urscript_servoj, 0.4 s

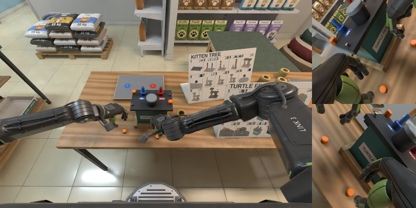R joints 76 23 -116 113 24 -64 93, 395 -6 80, -1 -1 -100, 92 38 -1, 35, tips 15 22 124, 24 71 126, 6 72 125, -10 40 66, -22 39 59. L joints 59 60 -86 117 44 -44 35, 429 177 115, 0 0 -100, -82 58 0, 35, tips 15 -22 124, 24 -72 125, 6 -71 126, -10 -40 66, -22 -39 59. Torso joints 470. Base. Head 0 52. Camera 98 2 682, 61 0 -79, 0 -100 0
servoj([1.3236, 0.4016, -2.0262, 1.9799, 0.4151, -1.1225, 1.6234]) # right
rq_move(162) # right
set_thumb([0.015, 0.022, 0.124]) # right
set_index([0.024, 0.071, 0.126]) # right
set_middle([0.006, 0.072, 0.125]) # right
set_ring([-0.010, 0.040, 0.066]) # right
set_little([-0.022, 0.039, 0.059]) # right
servoj([1.0223, 1.0442, -1.5049, 2.0378, 0.7717, -0.7651, 0.6148]) # left
rq_move(162) # left
set_thumb([0.015, -0.022, 0.124]) # left
set_index([0.024, -0.072, 0.125]) # left
set_middle([0.006, -0.071, 0.126]) # left
set_ring([-0.010, -0.040, 0.066]) # left
set_little([-0.022, -0.039, 0.059]) # left
set_torso([0.470])
set_base([0.000, 0.000, 0.0000])
set_head([-0.0004, 0.9086])

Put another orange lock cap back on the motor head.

servoj([1.2907, 0.3919, -2.0518, 1.9447, 0.3576, -1.0983, 1.6532]) # right
set_little([-0.021, 0.039, 0.059]) # right
servoj([0.9206, 0.9892, -1.5270, 1.9283, 0.6513, -0.6712, 0.6465]) # left
set_little([-0.021, -0.040, 0.059]) # left
set_base([0.000, 0.000, 0.0001])
